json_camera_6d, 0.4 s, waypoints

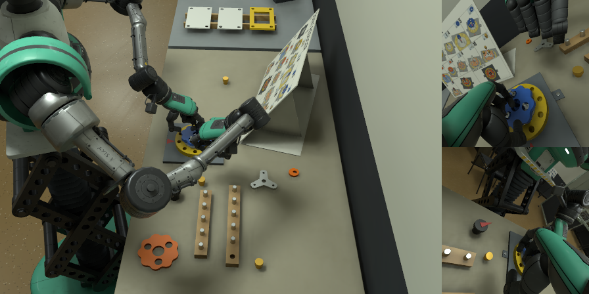R -24 20 1288, -1 61 79, -93 -30 22, 21, tips 16 22 107, 17 72 108, 6 44 74, -10 41 66, -22 39 59. L -104 -48 1424, 2 71 70, -99 9 -6, 15, tips 17 -26 107, 17 -67 108, 6 -45 63, -10 -41 56, -22 -41 51. Base. Camera 1051, 0 -70 -72
{"right": {"position": [-0.024, 0.020, 1.288], "rotation": [-0.376, 0.729, -0.572, -0.926, -0.302, 0.224], "gripper": 0.021, "thumb": [0.016, 0.022, 0.107], "index": [0.017, 0.072, 0.108], "middle": [0.006, 0.044, 0.074], "ring": [-0.010, 0.041, 0.066], "little": [-0.022, 0.039, 0.059]}, "left": {"position": [-0.104, -0.048, 1.424], "rotation": [0.107, 0.694, -0.712, -0.994, 0.087, -0.064], "gripper": 0.015, "thumb": [0.017, -0.026, 0.107], "index": [0.017, -0.067, 0.108], "middle": [0.006, -0.045, 0.063], "ring": [-0.010, -0.041, 0.056], "little": [-0.022, -0.041, 0.051]}, "base": [0.000, 0.000, 0.000]}

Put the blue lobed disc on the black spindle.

{"right": {"position": [-0.024, 0.020, 1.288], "rotation": [-0.377, 0.728, -0.573, -0.926, -0.303, 0.225], "gripper": 0.021, "thumb": [0.016, 0.022, 0.107], "index": [0.017, 0.072, 0.108], "middle": [0.006, 0.044, 0.074], "ring": [-0.010, 0.041, 0.066], "little": [-0.021, 0.039, 0.059]}, "left": {"position": [-0.104, -0.060, 1.411], "rotation": [0.106, 0.694, -0.712, -0.994, 0.087, -0.063], "gripper": 0.015, "thumb": [0.017, -0.026, 0.107], "index": [0.017, -0.068, 0.108], "middle": [0.006, -0.043, 0.072], "ring": [-0.010, -0.040, 0.064], "little": [-0.021, -0.040, 0.057]}, "base": [0.000, 0.000, 0.000]}
